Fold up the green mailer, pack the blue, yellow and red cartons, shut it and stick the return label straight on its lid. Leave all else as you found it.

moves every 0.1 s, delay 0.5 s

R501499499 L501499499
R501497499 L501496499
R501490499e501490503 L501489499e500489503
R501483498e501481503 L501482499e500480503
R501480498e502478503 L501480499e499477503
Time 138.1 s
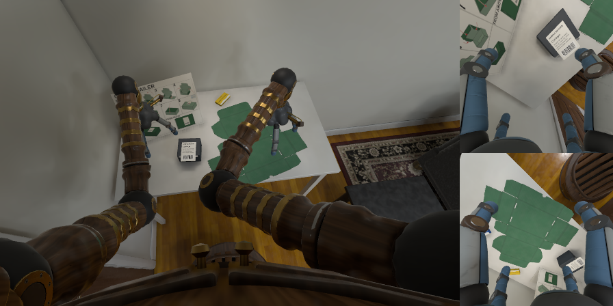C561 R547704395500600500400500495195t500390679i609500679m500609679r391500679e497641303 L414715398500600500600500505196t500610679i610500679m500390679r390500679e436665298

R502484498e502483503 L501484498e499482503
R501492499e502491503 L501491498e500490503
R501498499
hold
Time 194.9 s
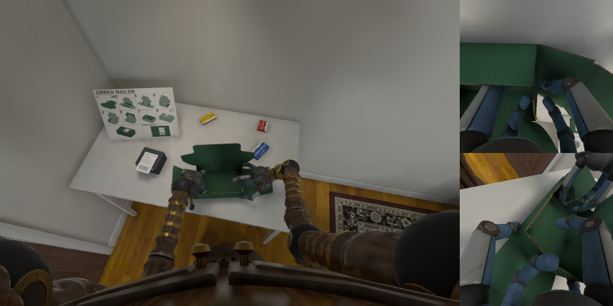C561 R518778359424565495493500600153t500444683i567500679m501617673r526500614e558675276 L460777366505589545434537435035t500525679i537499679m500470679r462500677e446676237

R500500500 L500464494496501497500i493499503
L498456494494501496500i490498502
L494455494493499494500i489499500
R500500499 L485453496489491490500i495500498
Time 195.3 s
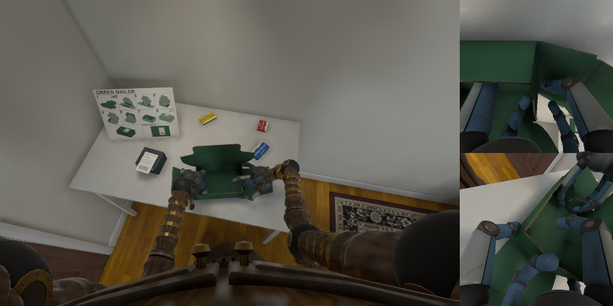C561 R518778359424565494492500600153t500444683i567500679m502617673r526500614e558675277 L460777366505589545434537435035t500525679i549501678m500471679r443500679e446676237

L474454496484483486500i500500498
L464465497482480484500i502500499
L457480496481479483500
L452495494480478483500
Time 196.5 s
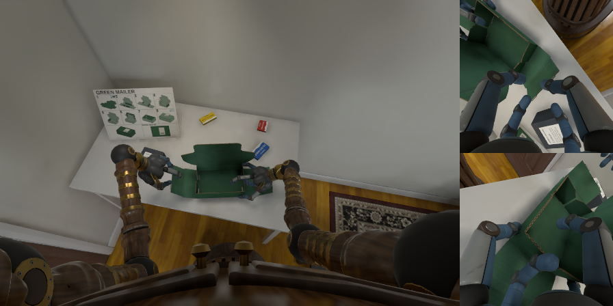C561 R518778359424565495494500600153t500445683i567500679m500618673r526500614e559675276 L427748358542591506498507400035t500525679i542500679m500471679r438500679e437676260

hold
hold
L500500499
L500500498
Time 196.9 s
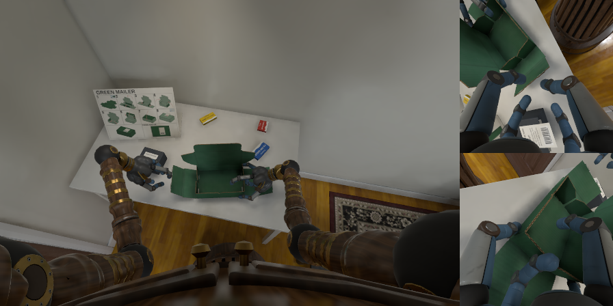C561 R518778359424564495494500600153t500445683i567500679m500618673r526500614e559675276 L422748357547588503506500400035t500525679i542500679m500471679r438500679e436676262

hold
hold
hold
Lt500517499i503500500m500510500r511500503
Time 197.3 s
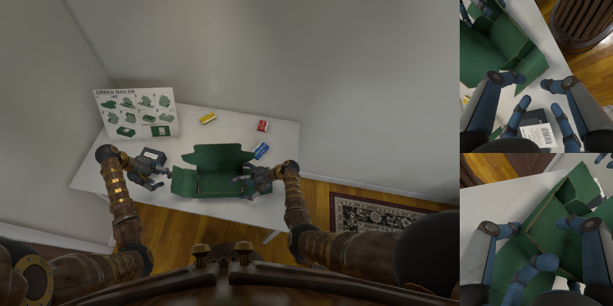C561 R518778359424564495494500600153t500445683i567500679m500618673r526500614e559675276 L422748357547588503506500400035t500525679i542500679m500471679r438500679e436676262

Lt500524503m500521489r509500503
L500499499t500537507m500521489r509500503
Lt500537504m500520488r510500502
Lt500537500m500518486r511500501
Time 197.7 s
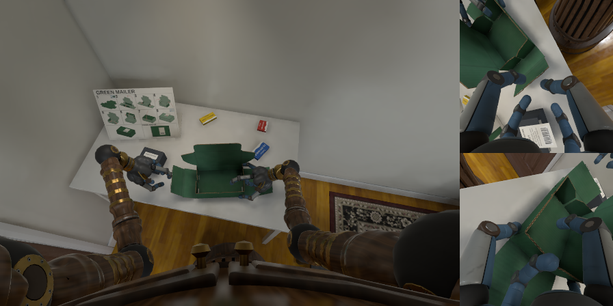C561 R518778359424564495494500600153t500445683i567500679m500618673r526500614e559675276 L422748357547588503506500400035t500525679i542500679m500471679r438500679e436676262

Lt500538495m500517485r513500500
Lt500537492m500516485r515500499
Lt500536488m500515484r515500498
Lt500534485m500514483r516500497
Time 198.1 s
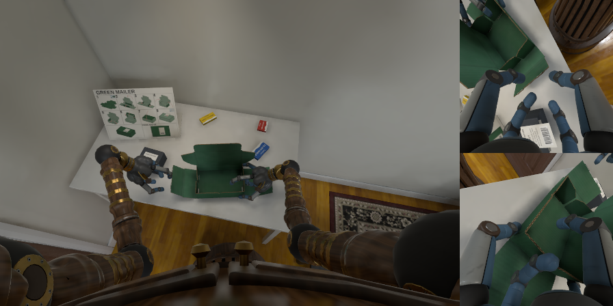C561 R518778359424564495494500600153t500445683i567500679m500618673r526500614e559675276 L422748357547588503506500400051t500563685i545500679m500492669r448500682e436676262

Lt500525487m500513482r513500497
Lt500517491m500510483
Lt500512493m500507485
Lt500509495m500503489
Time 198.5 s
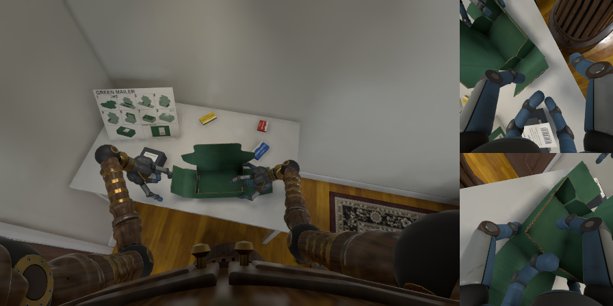C561 R518778359424564495494500600153t500445683i567500679m500618673r526500614e559675276 L422748357547588503506500400078t500610677i545500679m500512651r465500682e436676262

Lt500508494m500501491
L501499499m500500492
Lt500503498m500500492
L501499498m500499493
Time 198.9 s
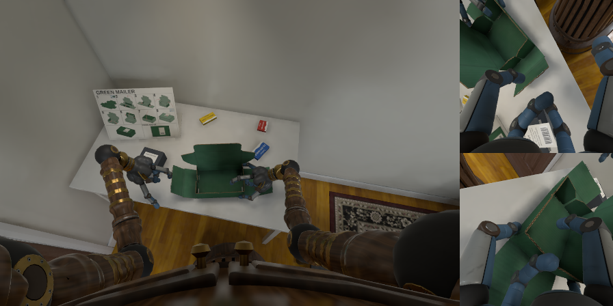C561 R518778359424564495494500600153t500445683i567500679m500618673r526500614e559675276 L422748357547588503506500400091t500636663i545500679m500525632r477500679e436676262

Lm500499494
hold
hold
L489520504500501496500
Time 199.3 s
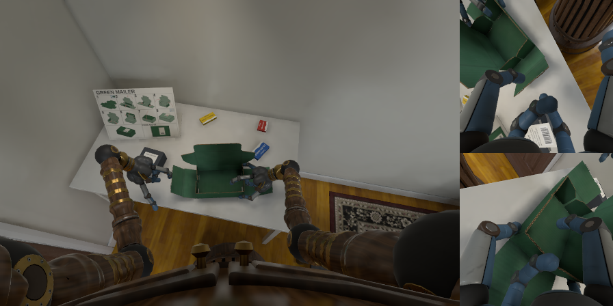C561 R518778359424564495494500600153t500445683i567500679m500618673r526500614e559675276 L422748357547588503506500400099t500646657i545500679m500527619r477500679e436676262

L479541508501502493500
L482549507501501493500
L493546503500500494500
L510529501500500496500
L524508500501500498500
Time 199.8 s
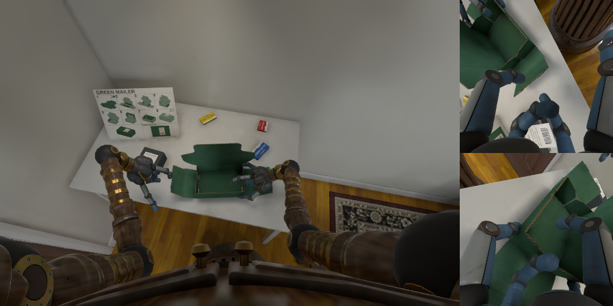C561 R518778359424564495494500600153t500445683i567500679m500618673r526500614e559675276 L422748357547588503506500400101t500646657i545500679m500526613r477500679e436676262

L532492499
L534484499i500501500
L535482500500500500500
L537485501i501502500
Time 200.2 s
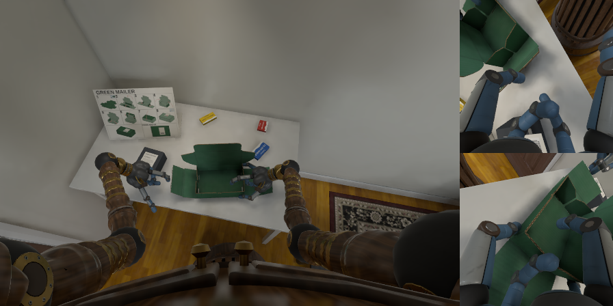C561 R518778359424565495494500600153t500445683i567500679m500618673r526500614e559675276 L417769360558582502504499400101t500646657i545500679m500526613r478500679e428672276

L537490501
L538494501i501502499
L538499501i502501500
L537505500500500501500i503499500
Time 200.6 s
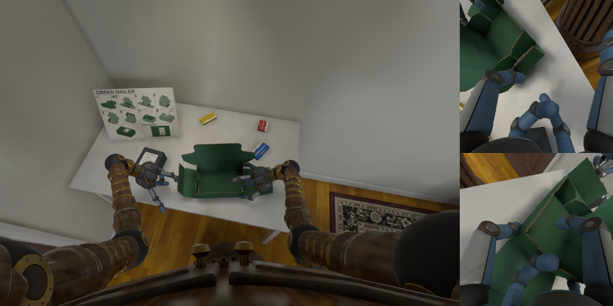C561 R518778359424564495494500600153t500445683i567500679m500618673r526500614e559675276 L430766361558581502504500400101t500646657i545500679m500526613r478500679e433675270

L532510500500500507500i504497502
L525513500500500513500i505497503
L518513499500500520500i504496503
L513513499499500527500i504497504
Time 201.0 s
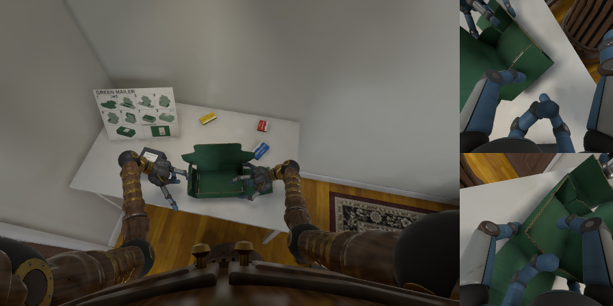C561 R518778359424564495494500600153t500445683i567500679m500618673r526500614e559675276 L446762361558581502504500400101t500646657i544502678m500526613r478500679e437676264

L509514499500502529500i501499502
L506514499501505527500i496502500
L501510499503514516500i491505497
L497504498503524504500i490507495
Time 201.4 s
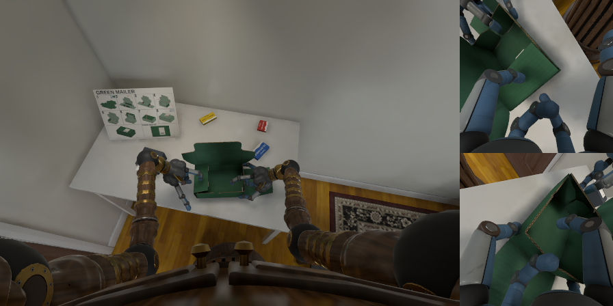C561 R518778359424564495494500600153t500445683i567500679m499618673r526500614e558675276 L458767362547588501504499400101t500646657i546499679m500526613r478500679e441676261

L494501497503528498500i491508495
L493501498504529496500i492507495
L493501498504529496500i494504496
L493501498504526496500i495502498
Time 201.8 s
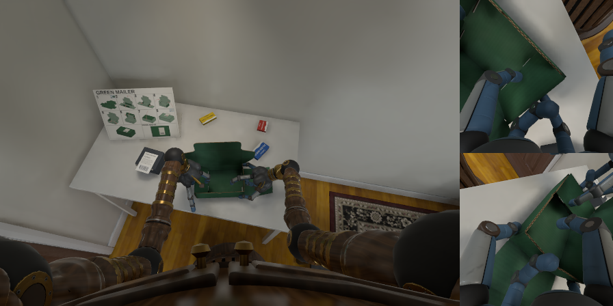C561 R518778359424564495494500600154t500445683i567500679m499618673r526500614e558675277 L460773362511599500497501400101t500646657i548498681m500526613r478500679e443676261

L495501499503516497500i495501500
L496500499501506499500i495502501
Li495504502
Li495506502
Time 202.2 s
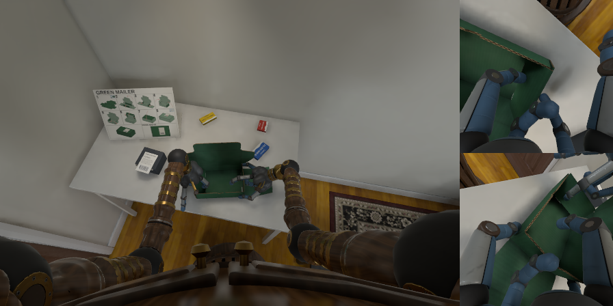C561 R518778359424564495493500600154t500445683i567500679m501618673r526500614e558675277 L459774361514599501457507410101t500646657i544502678m500526613r478500679e443676260

Li495509501
Li496510499
Li497511497
L499501498i500511496
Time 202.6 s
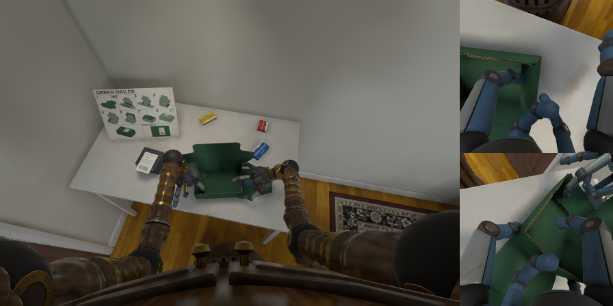C561 R517778359424564495493500600154t500445683i567500679m501618673r526500614e558675277 L458774361518598501440511421101t500646657i545498679m500526613r478500679e442676260

L503501498i502511496
L506500498i501509496
L504499499i499504498
Li497496500
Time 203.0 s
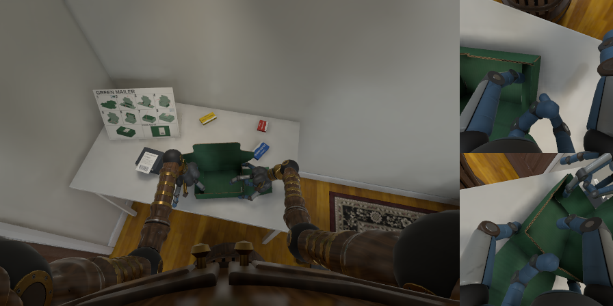C561 R517778359424564494493500600154t500445683i567500679m501618673r526500614e558675277 L458774361518598501440511421101t500646657i544499681m500526613r478500679e442676260

Li495489502
Li491484502
Li490484501
Li492489501
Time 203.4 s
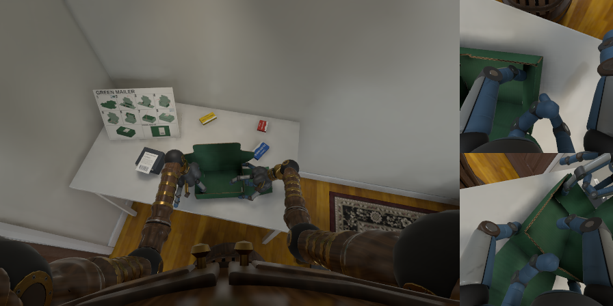C561 R518778359424564495493500600154t500445683i567500679m501618673r526500614e558675277 L460774361517598501440511421101t500646657i547507676m500526613r478500679e442676260

Li498501501
L500500500i505514501
Li510516499
Li510516498
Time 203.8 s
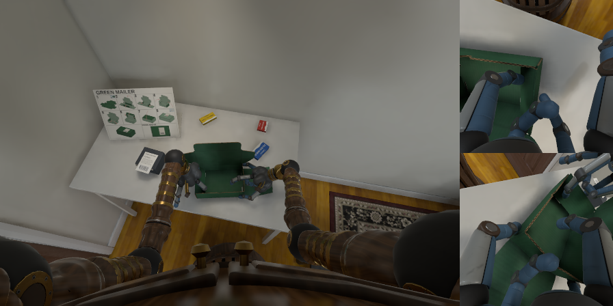C561 R518778359424564495494500600154t500445683i567500679m500618673r526500614e558675276 L459774361517598501440511421101t500646657i541491679m500526613r478500679e442676260

Li510516497
R500499499 Li507513496
Li488500501r510500499
Li489494503
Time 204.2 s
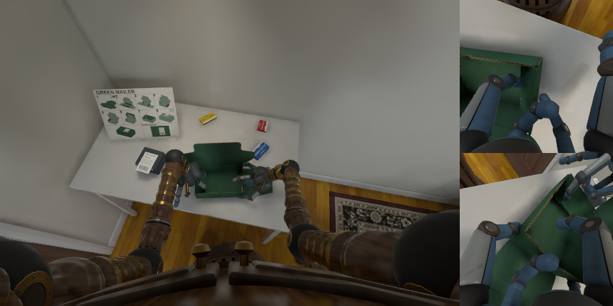C561 R518778359424564495494500600154t500445683i567500679m500618673r526500614e558675276 L459774361517598501440511421101t500646657i543497680m500526613r478500679e442676260

L499499499r509500499
Lr505500500
Lr506500499
Lr508499499
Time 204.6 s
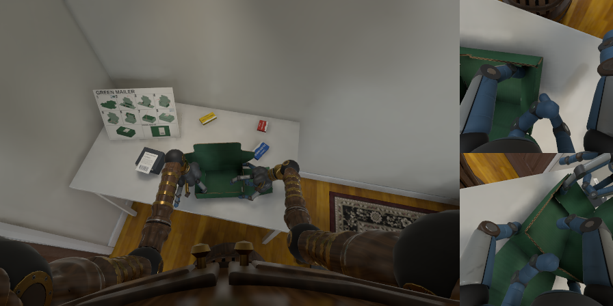C561 R518778359424564495494500600154t500445683i567500679m500618673r526500614e558675276 L460774361517598501440511421101t500646657i552510677m500526613r479500679e442676260

Lr509499498
Lr509499496
Lr508498495
Lr502498497
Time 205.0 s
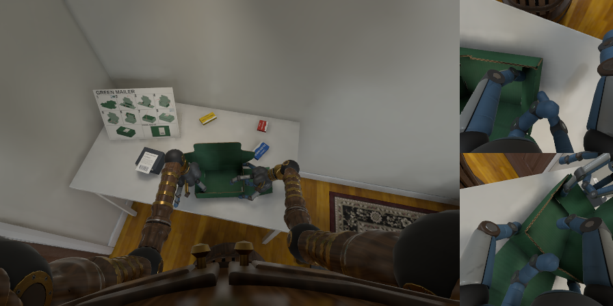C561 R518778359424564495494500600154t500445683i567500679m500618673r526500614e558675276 L459774361517598501440511421101t500646657i546503681m500526613r486500680e442676260

hold
hold
Lr500500499
Rt500493499m500500501
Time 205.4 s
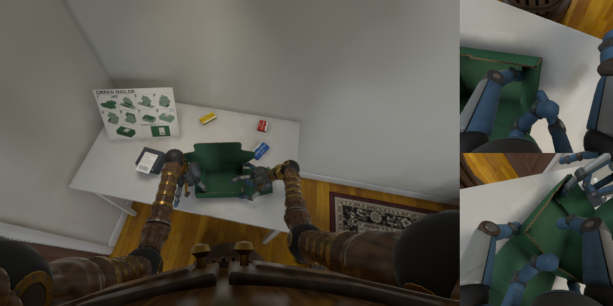C561 R518778359424564495494500600154t500445683i567500679m500618673r526500614e558675276 L459774361517598501440511421101t500646657i547503682m500526613r489500680e442676260

Rt500489499 Lr501500498
Rt500485498m500499500 Lr503500498
Rt500489499m501496501 Lr505499498
Rt500499500m502495501 Lr507498498
Rt500507501m503495501
Rt500510501m503497501
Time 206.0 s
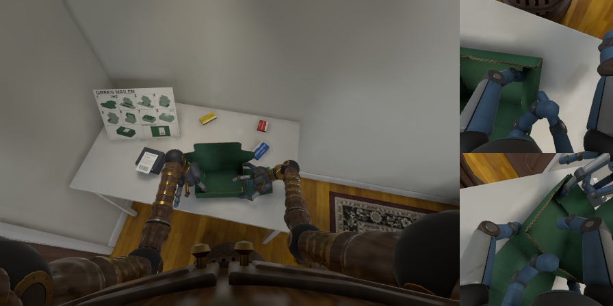C561 R518778359424564495494500600158t500442682i567500679m499619673r526500614e558675276 L459774361517598501440511421101t500646657i545503681m500526613r486500679e442676260

Rt500517501m502499501
Rt500520500m501500502 Lr501499499
Rt500522499m499498503 Lr502498498
Rt500521497m497495504 Lr503498497
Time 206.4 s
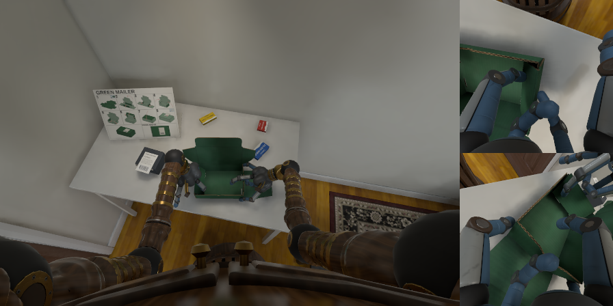C561 R518778359424564495494500600167t500430681i567500679m500617673r526500614e558675276 L459774361517598501440511421101t500646657i544503681m500526613r487501680e442676260

Rt500515496m495491505 Li495500500r506497495
Rt500507496m494486506 Li495500501r509497495
Lr512498494
hold
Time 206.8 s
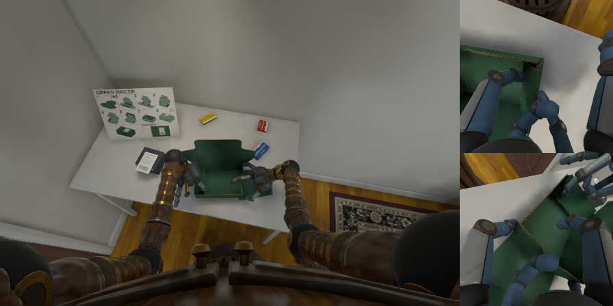C561 R518778359424564495493500600160t500442683i567500679m502621672r526500614e558675277 L459774362517598501440511421101t500646657i544502681m500526613r486501680e442676261

hold
L501505499
L501511499
L501512498r499501501
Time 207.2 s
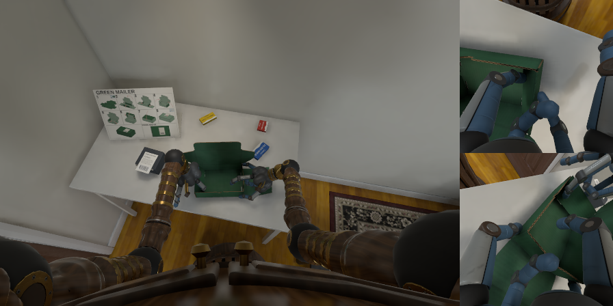C561 R518778359424565495493500600158t500446682i567500679m499623672r526500614e558675276 L459774361517598501440511421101t500646657i542501682m500526613r485499679e442676260

L501512497500500501500r497499503
L501514497m499499505r496498504
L500515496m499497511r496495504
L500517494m498494518r499494502
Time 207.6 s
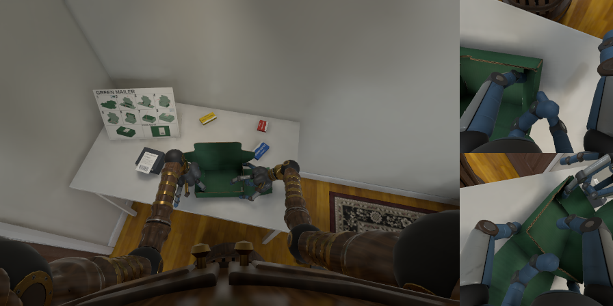C561 R518778359424565495493499600157t500445681i567500679m498621672r526500614e559675276 L459775362517598501440511421101t500646657i542500683m500526613r489500677e442676262

L499519494499500502500r502493499
hold
hold
hold
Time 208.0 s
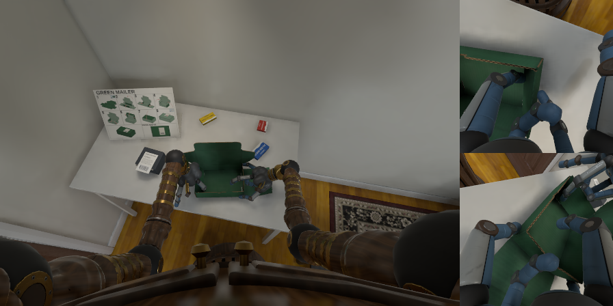C561 R518778359424564495493499600157t500445681i567500679m497621672r526500614e558675277 L459777363517599501440511421098t500646657i543500683m500528605r486502681e442676263

L500518493499500505500
L500518493498500509500
L501518493498501511500
L500518494498501511500
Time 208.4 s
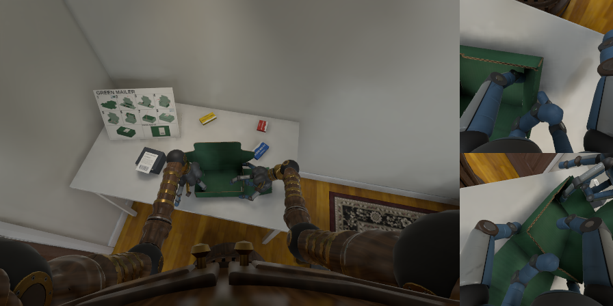C561 R517778360424564495493499600157t500445681i567500679m497621672r526500614e558675279 L459777364516599502440511420098t500646657i543500683m501529604r484499682e442676264

L500518494498500512500
L500518494498500511500
L500517494498500507500
Lm503494517r503506497
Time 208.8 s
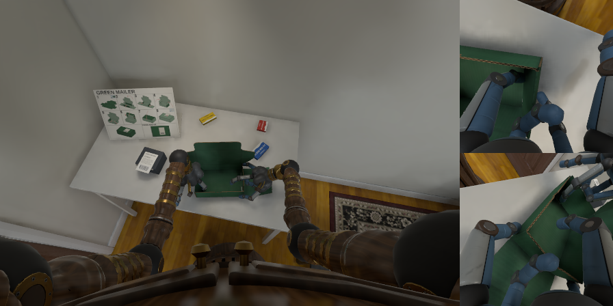C561 R518778360424565496493499600157t500445681i567500679m497621672r526500614e558675278 L459777364508600502440506420097t500646657i543500683m500529603r485497681e443676265

Lm506495519r503510496
Li496500500r502512496
Li494499500m507495519r501504499
Li494498500m507495519r499497501
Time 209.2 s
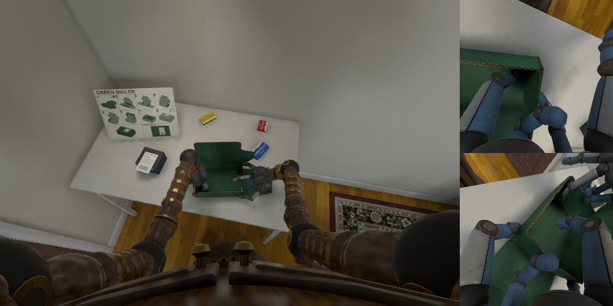C561 R518778360424565495493499600157t500445681i567500679m498621672r526500614e558675278 L459778364493600501440497420096t500646657i541501683m498531600r486496681e444676266

Lm506495519r499494502
Li495499500m504495519
L501512490499501499500i494499500m502495519r500497501
L500507489500501494500i494499500m500495519
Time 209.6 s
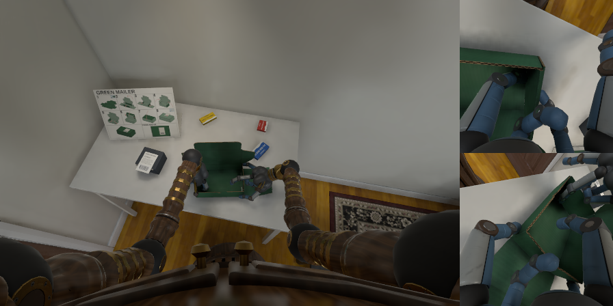C561 R518778359424565495493499600157t500444681i567500679m498621672r526500614e558675277 L459778364492600501440496420095t500646657i539501683m500531598r489506677e444675267

L499501490500500489500i494498500m499495519
L499497492500500487500i494499500m497494519
L499496495501500488500i494499500m497493515
L499497497501500493500
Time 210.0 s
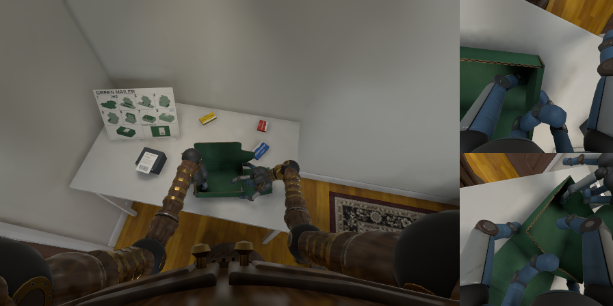C561 R518778359424565496493499600157t500444681i567500679m497621672r526500614e558675277 L459778364493600500440496420095t500646657i535499683m501532600r488501679e444675267

Li495500499m502498494r503500498
Li494499499m504500490r505500497
L501501499i494499499m505502487r506500496
Li494499499m502501493r507500496
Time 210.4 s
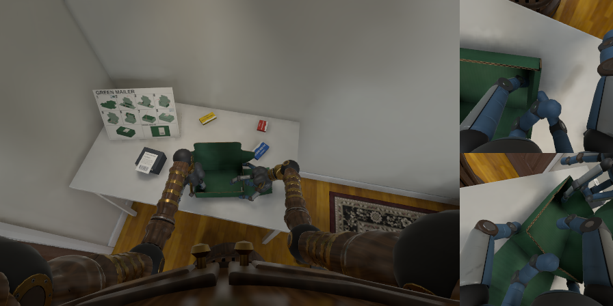C561 R518778359424565496493499600157t500444681i567500679m497621672r526500614e558675276 L459776362510600500440506420099t500646657i529497684m499528616r486500680e443676261

Li494499499m499501500r507499496
L501500498i493499499m498500504r507498496
hold
hold
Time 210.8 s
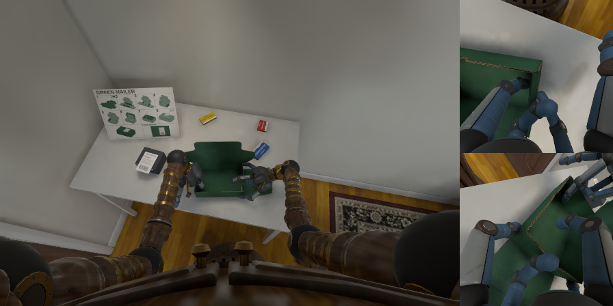C561 R518778359424565496494499600157t500444681i567500679m497621672r526500614e559675276 L459776361514599501440509420102t500646657i526495684m501525613r487500679e443676261

hold
hold
hold
Li486506493m499500501r500499501
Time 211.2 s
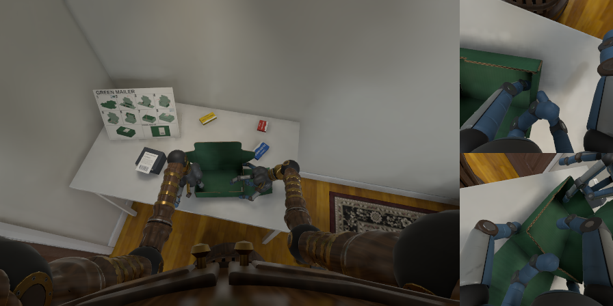C561 R518778359424565495493499600157t500444681i567500679m497621672r526500614e559675276 L459776361514599501440509420100t500646657i522494684m501526611r488501678e443676261

Li485506492r500499502
Lr500498502
Li490504495r503497500
Lr506496497
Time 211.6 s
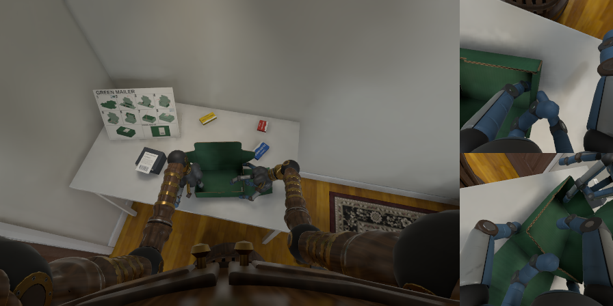C561 R518778359424565495493499600157t500444681i567500679m497621672r526500614e559675276 L459776361514599501440509420101t500646657i520494684m501526612r488500678e443676261

Lr508496494
Lr507495495
hold
Lr503499498
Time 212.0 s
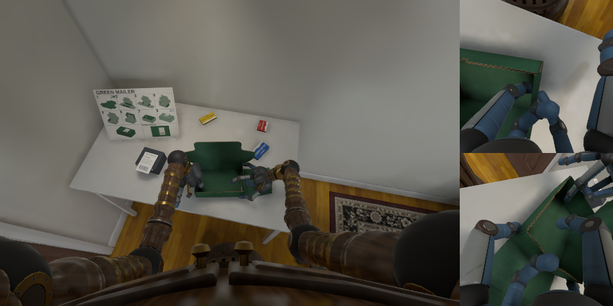C561 R518778359424564496494499600157t500444681i567500679m497621672r526500614e558675276 L460776361514599501440509420101t500646657i513496681m500526613r485501682e443676261

Lm501499501r506499497
Lr508499496
Lr511498495
Lm501499503r513497493
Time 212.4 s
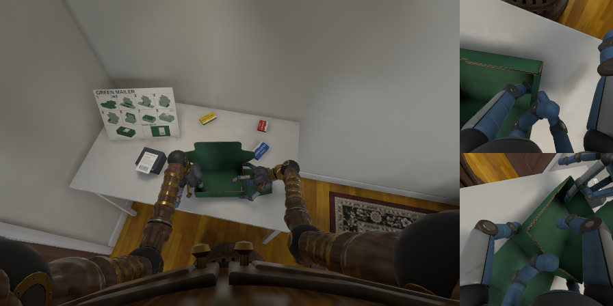C561 R518778359424565496494499600157t500444681i567500679m497621672r526500614e559675276 L460776361514599501440509420100t500646657i513496681m500526613r485501680e443676261

Lr514497492
hold
L500499499
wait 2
L500502499
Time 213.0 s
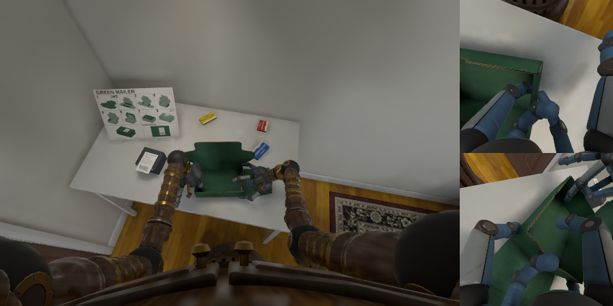C561 R518778359424565496494499600157t500444681i567500679m497621672r526500614e559675276 L459776361514599501440509420101t500646657i514496681m501526613r487501679e443676261

L500505499
L500506499
L500509499500501499500m498500502r500498500
L500511499m497499503r500497500
L500513498m496498507r499494501
L499515497499500500500m495496511r500492501
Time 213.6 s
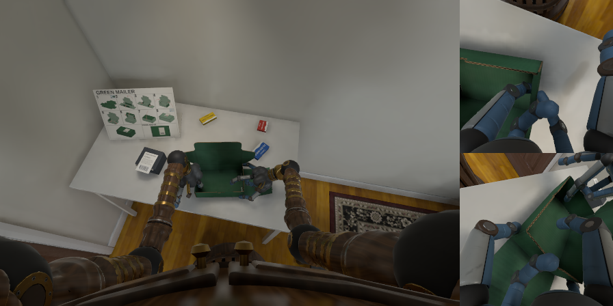C561 R518778359424565496494499600157t500444681i567500679m497621672r526500614e559675276 L459777361514599501440509420100t500646657i514496681m501526612r488501679e443676261

L499516497m496493518r501490500
Lm497493519r503488499
hold
L499516497498500500500
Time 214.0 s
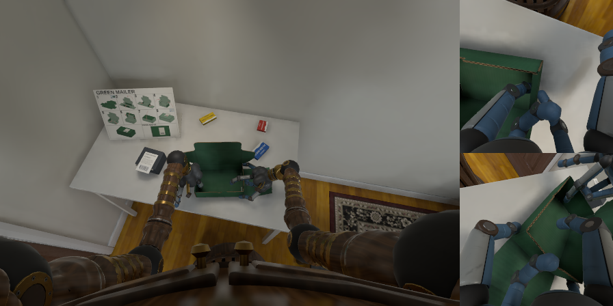C561 R518778360424564496494499600157t500444681i567500679m497621672r526500614e558675277 L459778363515599502440511421098t500646657i513497681m500528607r487502679e442676263

hold
hold
L500516497497500505500
L500517497497500509500
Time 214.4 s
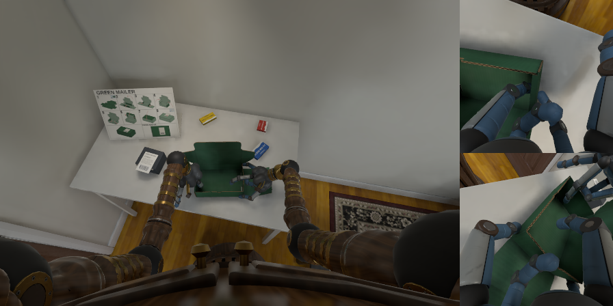C561 R517778360424564496494499600157t500444681i567500679m497621672r526500614e558675278 L459778363515599503440511421098t500646657i513496681m499529609r485500681e442676263

L501517497497500511500
L501518497497500512500
L500518497497500512500
L500518497497500511500m506493513r504506497
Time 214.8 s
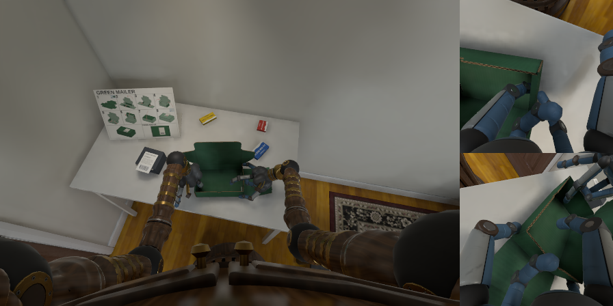C561 R518778360424564496494499600157t500445681i567500679m497621672r526500614e558675278 L459778363513599503440510421098t500646657i514496681m499529608r485499681e442676263

L500517497497500508500m506493513r504509496
L500517497m506493514r503512496
L500516495497501503500m506495518r502506498
Lm506495519r499497501
